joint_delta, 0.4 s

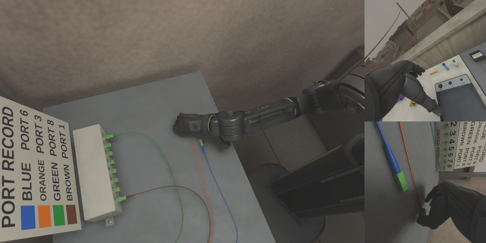R joints -35 7 27 122 -24 -54 3, 249 -507 8, -21 -65 -73, 93 -36 5, 9, tips 15 24 91, 14 55 92, 5 36 62, -8 34 55, -18 33 50. L joints 148 29 -121 102 105 -67 64, 508 92 475, 0 0 -100, -100 0 0, 81, tips 13 10 103, 18 -89 104, 3 -90 105, -11 -90 102, -24 -88 86. Torso joints 762. Base. Camera 495 -247 744, -30 -32 -90, -79 62 4

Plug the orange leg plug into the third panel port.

R494515485483488505532499t500500500i500499499m500500500r500500500l500500500 L499499500498500500499500 B500500500
